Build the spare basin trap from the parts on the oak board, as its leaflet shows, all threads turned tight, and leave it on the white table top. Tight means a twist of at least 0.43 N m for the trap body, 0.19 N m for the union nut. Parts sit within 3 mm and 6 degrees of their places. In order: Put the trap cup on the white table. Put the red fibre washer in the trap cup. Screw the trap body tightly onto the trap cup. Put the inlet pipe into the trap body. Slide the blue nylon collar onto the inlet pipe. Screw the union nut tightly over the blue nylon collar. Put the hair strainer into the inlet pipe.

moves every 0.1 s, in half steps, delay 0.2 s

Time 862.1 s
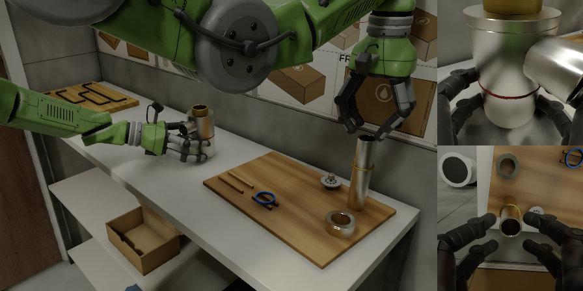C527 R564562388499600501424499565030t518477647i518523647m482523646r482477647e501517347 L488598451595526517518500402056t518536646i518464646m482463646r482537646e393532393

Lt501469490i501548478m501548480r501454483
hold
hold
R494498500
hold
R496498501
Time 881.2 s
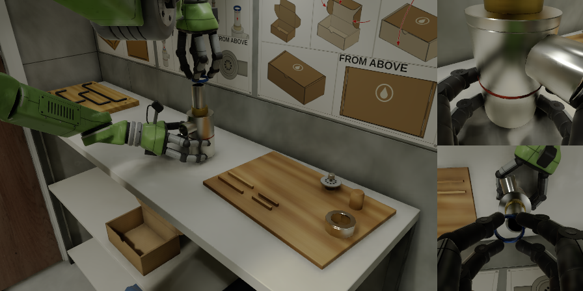C527 R489554451501600500440500580012t519487646i518515646m482514646r482484646e473509377 L488599452595526517518500402056t518537646i518465646m482464646r482538646e394530395

Rt499505498i500491496m500492497r500510496
hold
R500500497
hold
hold
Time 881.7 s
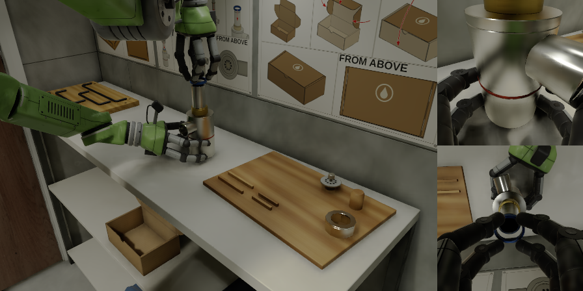C527 R489555452500600501440499580012t519487646i518515646m482514646r482484646e473509377 L488599452595526517518500402056t518537646i518465646m482464646r482538646e394530395

R501500496
hold
hold
hold
R496498496501500496500
R490500496504500490500
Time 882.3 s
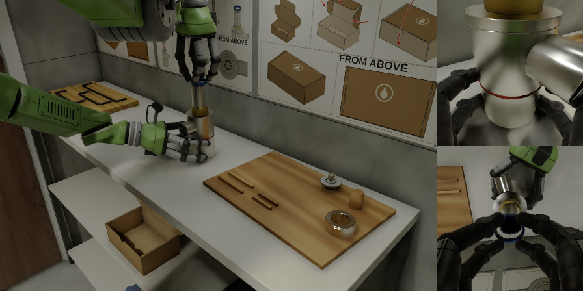C527 R489555452500600501440499580012t519487646i518515646m482514646r482484646e473510377 L488599452595526517518500402056t518537646i518465646m482464646r482538646e394530395

R490504496504500490500
hold
R500502497
R500504497
hold
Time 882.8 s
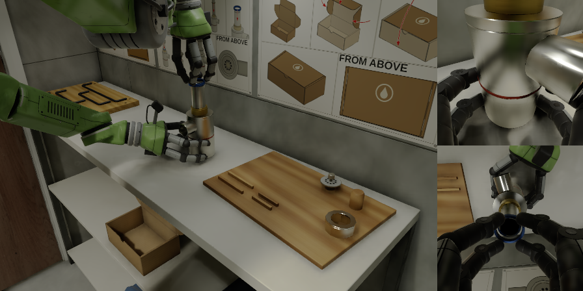C527 R488556451506600503440501580012t519487646i518515646m482514646r482484646e471512375 L488599452595526517518500402056t518537646i518465646m482464646r482538646e394530395

R501500499
R503500500
hold
R500500500
R501500501497500506500
